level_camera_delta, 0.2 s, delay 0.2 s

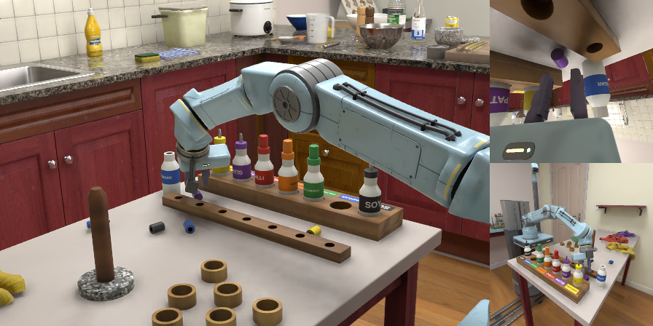R -129 459 1291, -13 88 46, -96 1 -28, 25. Camera 506, -1 31 95, 100 3 0

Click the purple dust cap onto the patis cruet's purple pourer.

R502504502500499500500
